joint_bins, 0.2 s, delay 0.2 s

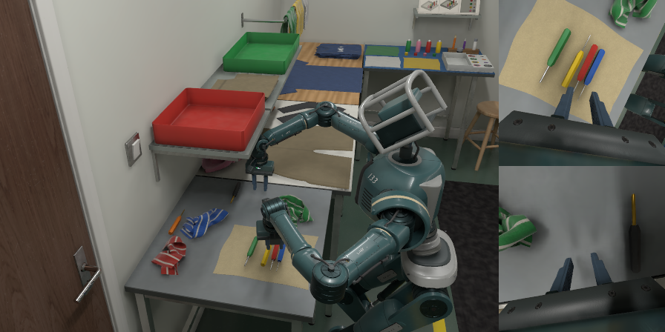R joints 103 36 -115 78 -75 76 -51, 548 -231 46, -1 0 -100, 100 -1 -1, 34. L joints 88 60 -83 116 -80 78 -21, 413 180 98, 4 -33 -94, -97 -22 4, 31. Torso joints 296. Base. Camera 207 1336 1095, 21 -84 -51, -97 -22 -3

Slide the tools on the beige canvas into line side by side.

127 128 128 128 128 127 128 79 137 117 117 126 124 136 124 72 130 128 128 128
